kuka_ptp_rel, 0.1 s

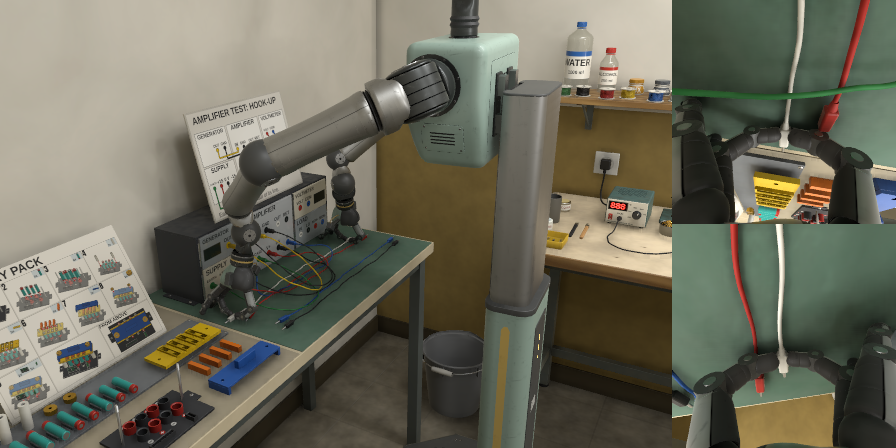R joints 64 32 -105 75 -63 -27 139, 516 -283 2, 7 -25 -97, 99 -6 9, 6, tips 0 -14 127, 23 94 136, 0 10 130, -23 83 143. L joints 65 32 -106 69 -60 -24 129, 546 308 3, 9 25 -97, -100 0 -9, 6, tips 0 13 128, 23 -93 137, 0 -10 130, -23 -83 143. Torso joints 929. Base. Camera -407 1434 815, 46 -81 -36, -88 -48 -3

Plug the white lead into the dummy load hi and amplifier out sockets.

R: PTP_REL {A1 0.90, A2 1.05, A3 -0.01, A4 2.70, A5 -1.31, A6 -0.33, A7 1.69}
R: GRIP(0.0)
R: SET_thumb({thumb_x 0.0, thumb_y 3.3, thumb_z -2.9})
R: SET_middle({middle_x 0.0, middle_y -4.5, middle_z -5.0})
R: SET_ring({ring_x 0.0, ring_y -1.4, ring_z 0.5})
L: PTP_REL {A1 0.83, A2 1.81, A3 0.59, A4 3.93, A5 -1.85, A6 -1.03, A7 1.93}
L: GRIP(0.0)
L: SET_thumb({thumb_x 0.0, thumb_y -3.7, thumb_z -3.0})
L: SET_middle({middle_x 0.0, middle_y 5.1, middle_z -5.6})
SET_torso({t1 1.0})
